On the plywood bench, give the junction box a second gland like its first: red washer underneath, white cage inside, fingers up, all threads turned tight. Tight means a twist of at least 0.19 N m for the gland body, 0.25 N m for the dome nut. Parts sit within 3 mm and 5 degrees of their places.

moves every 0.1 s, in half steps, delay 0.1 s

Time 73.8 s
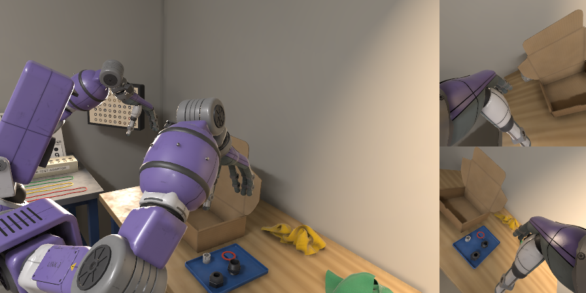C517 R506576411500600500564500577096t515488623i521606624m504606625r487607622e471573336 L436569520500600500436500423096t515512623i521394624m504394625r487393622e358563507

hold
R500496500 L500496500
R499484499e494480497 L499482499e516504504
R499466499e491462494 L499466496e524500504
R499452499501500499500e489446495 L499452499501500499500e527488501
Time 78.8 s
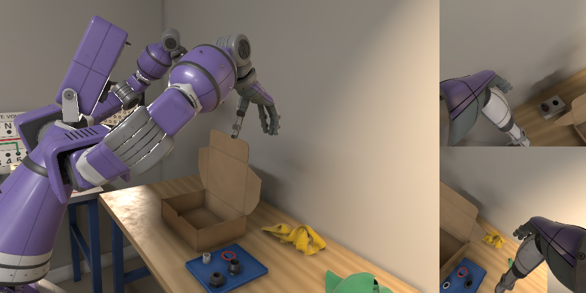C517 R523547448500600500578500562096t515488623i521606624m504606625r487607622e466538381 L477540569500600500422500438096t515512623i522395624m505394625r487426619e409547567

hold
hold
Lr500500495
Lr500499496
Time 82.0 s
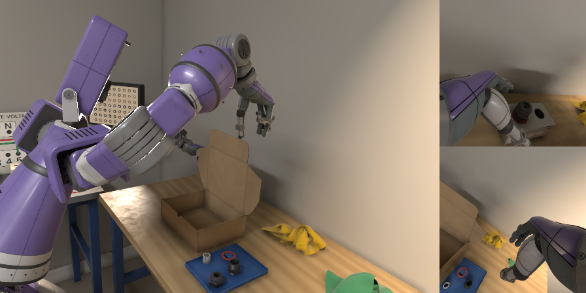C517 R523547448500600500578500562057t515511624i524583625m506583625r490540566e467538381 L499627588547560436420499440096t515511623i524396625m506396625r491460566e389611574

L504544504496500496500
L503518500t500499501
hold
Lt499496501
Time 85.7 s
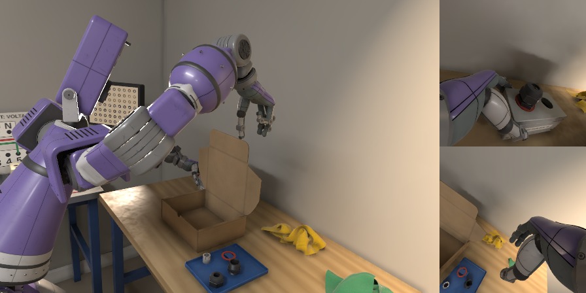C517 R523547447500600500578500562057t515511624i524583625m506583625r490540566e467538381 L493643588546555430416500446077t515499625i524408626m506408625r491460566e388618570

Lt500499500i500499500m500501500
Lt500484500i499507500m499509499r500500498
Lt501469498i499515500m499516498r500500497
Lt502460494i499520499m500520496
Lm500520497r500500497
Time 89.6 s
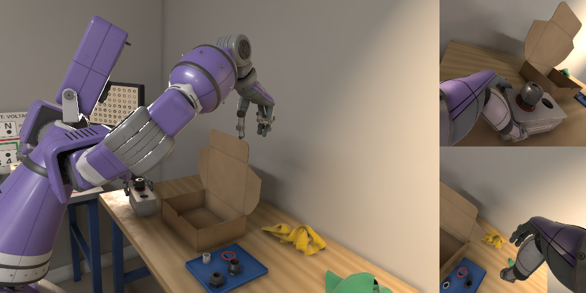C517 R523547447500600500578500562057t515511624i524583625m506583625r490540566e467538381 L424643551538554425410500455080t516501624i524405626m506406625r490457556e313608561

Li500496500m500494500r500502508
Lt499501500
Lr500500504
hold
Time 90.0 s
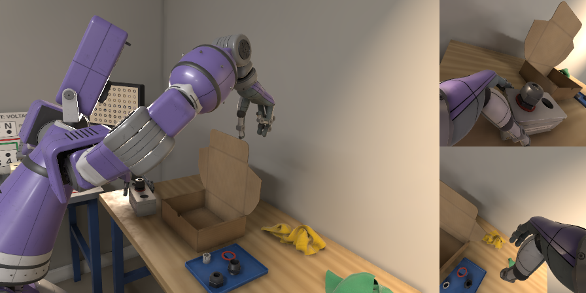C517 R523547447500600500578500562057t515511624i524583625m507583625r490540566e467538381 L424643551538554425410500456094t515508624i524399626m506399625r490460564e313608561

hold
Lr500500501
R503500500500500497500
R506498500500502494500
R508496500497504492500
R514492500494504486500
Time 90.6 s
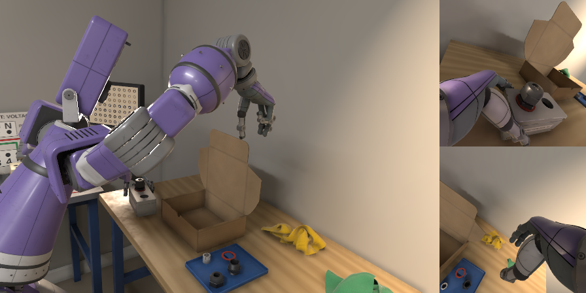C517 R524547447502600500579499562057t515511624i524583625m507583625r490540566e467538381 L424643551538554425410500456094t515508624i524399626m506399625r490460566e313608561

R517490500493504479500
R521486501492504473500
R525480500491506469500
R528474499489506465500e487486499
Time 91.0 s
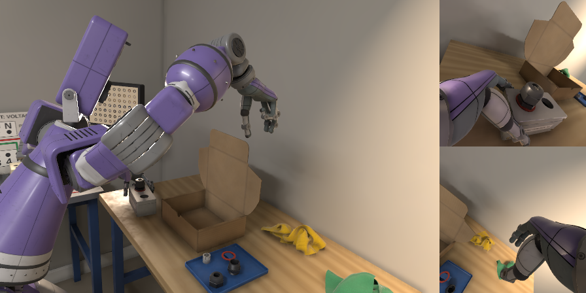C517 R528545447515599495580491559057t515511624i524583625m507583625r490540566e466537381 L424643551538554425410500456094t515508624i524399626m506399625r490460566e313608561

R527468501488504461500e483484497
R526460505488502455500e483486497
R523452508485500449500e483486497
R519442512482498444500e483486497
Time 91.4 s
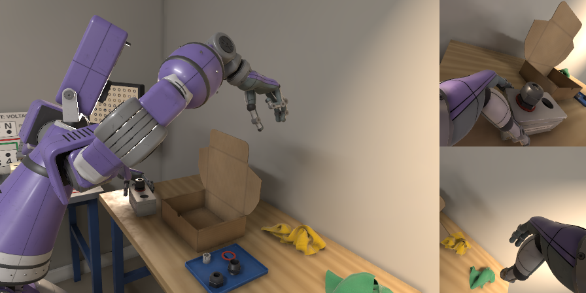C517 R535538447541590486577473558057t515511624i524583625m507583625r490540566e463534381 L424643551538554425410500456094t515508624i524399626m506399625r490460566e313608561

R514438517481494442500e482488496
R508434524478488440500e482490496
R498434531475484437500e483492495
R489436540471480435500e484492496
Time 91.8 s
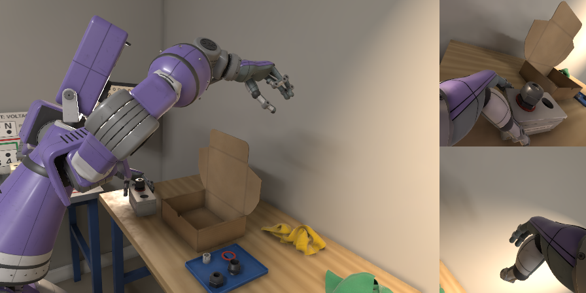C517 R539524450574563478559454566057t515511624i524583625m507583625r490540566e459531381 L424643551538554425410500456094t515508624i524399626m506399625r490460566e313608561

R484444548464476437500e490498496
R490462554456474439500e504510496
R502488555447472440500e524526495
R517514555440474442500e541542495
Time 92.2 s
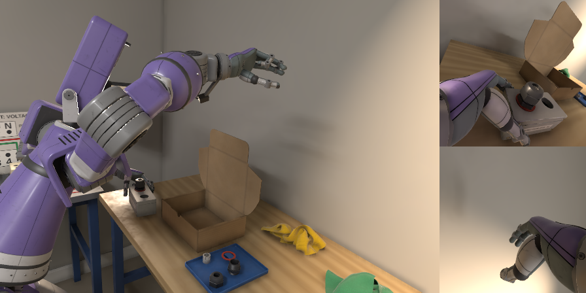C517 R537511460597519482525454585057t515511624i524583625m507583625r490540566e457530380 L424643551538554425410500456094t515508624i524399626m506399625r490460566e313608561

R518532556435474440500e547554495 L500500500
R510546559434476436500e548560496
R498558562432476432500e545564496
R487568560432476432500e538566498
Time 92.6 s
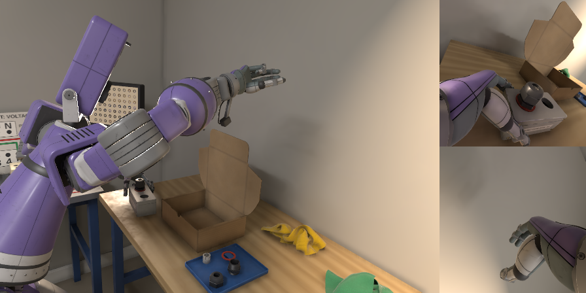C517 R540515473596472503495494600057t515511624i524583625m507583625r490540566e466540380 L424643551538554425410500456094t515508624i524399626m506399625r490460566e312608561

R476586563432476429500e534570497
R464596557434476428500e528570497
R456612555434474425500e524570498
R449624550435474423500
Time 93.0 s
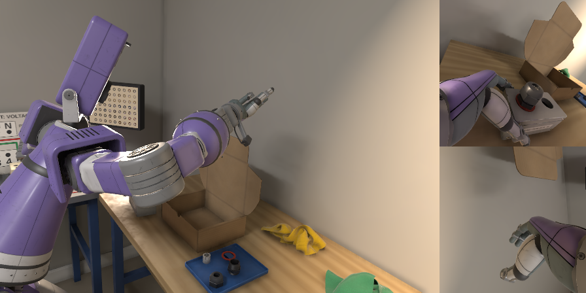C517 R534530487569440539489545589057t515511624i524583625m507583625r490540566e473554379 L424643551538554425410500456094t515508624i524399626m506399625r490460566e312608561

R444636543438474426500
R437646536439470425500
R437652525441470426500
R438654515444470429500e497568497
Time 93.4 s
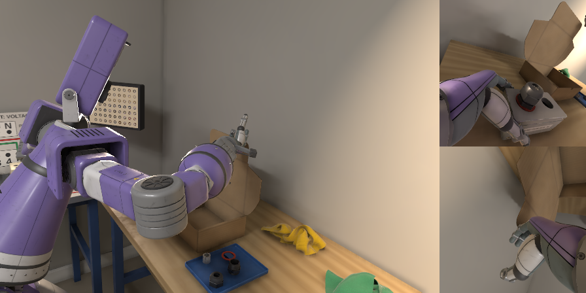C517 R520558498523441577509580559057t515511624i524583625m507583625r490540566e476569378 L424643551538554425410500455094t515508624i524399626m506399625r490460566e312608561

R434664508441466429500i501514501e494568497
R438646498442462419500e490568499
R445620488442458411500i500502500e490552499
R454610478442456405500e492548503
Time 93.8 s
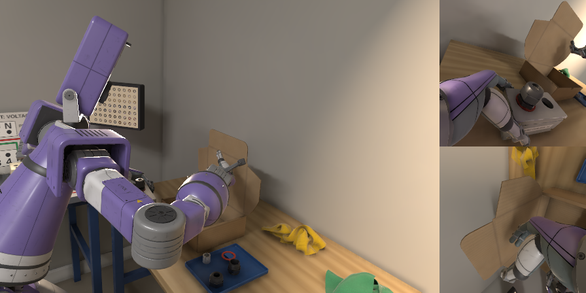C517 R506591500479476595544584532057t515511624i524583625m507583625r490540566e475583378 L424643552538554425410500455094t515508624i524399626m506399625r490460566e312608561

R473606471442456408500e493546504
R492596462442460416500e493544507
R508586455442462422500e493544510
R519576449445468430500e493538510
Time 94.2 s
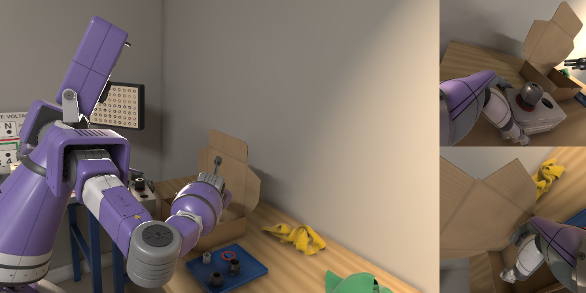C517 R498615494454537581583552523057t515511624i524583625m507583625r490540566e473593379 L424643551538554425410500456094t515508624i524399626m506399625r490460566e312608561

R526566447447472437500e493532507
R530554446450478446500e493532510
R533542446451480453500e493534513
R533540446451486461500m498503501e495530511
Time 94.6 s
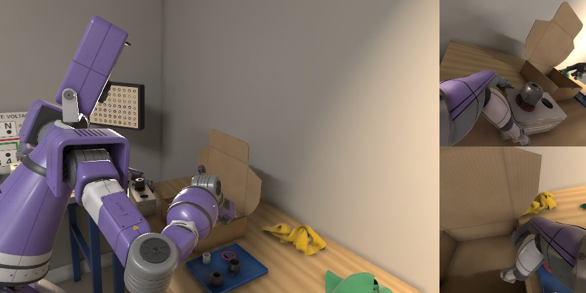C517 R504630482469581550594519528056t515511624i524583625m508580625r490540566e471601380 L424643551538554425410500456094t515508624i524399626m506399625r490460566e312608561

R532532450457488467500m498503501e496526510
R526518456463490472500m499501500e497520509
R520512459466494478500e497518509
R518506464473496482500e497514509
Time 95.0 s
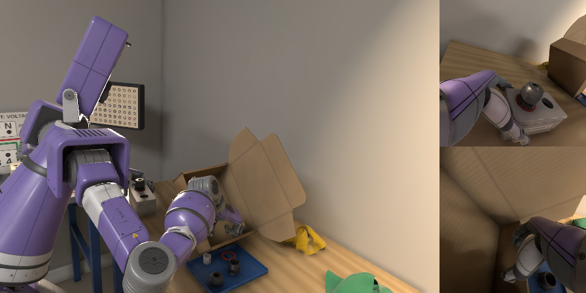C517 R511637470488597519594505533058t515511624i524583625m506583626r490540566e470607382 L424643551538554425410500456094t515508624i524399626m506399625r490460566e312608561

R516506471479496488500e497512506
R512504479483498492500e499510504
R508500486487500493500e500506503
Re500506503
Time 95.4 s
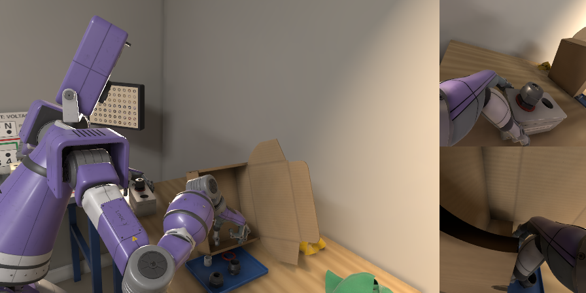C517 R515638463498600503594501535058t515511624i524583625m506583625r490540566e469609383 L424643551538554425410500456094t515508624i524399626m506399625r490460566e312608561

R500500497
hold
hold
hold
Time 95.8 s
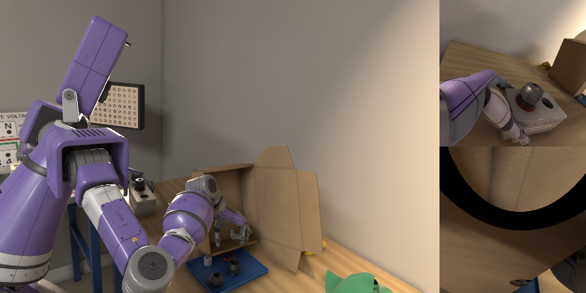C517 R515638462500600500594500535058t515511624i524583625m506583625r490540566e469610384 L424643551538554425410500456094t515508624i524399626m506399625r490460566e312608561

hold
hold
R499500501
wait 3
R505494486t500505500i500495500m500496500
R514484466m500495500
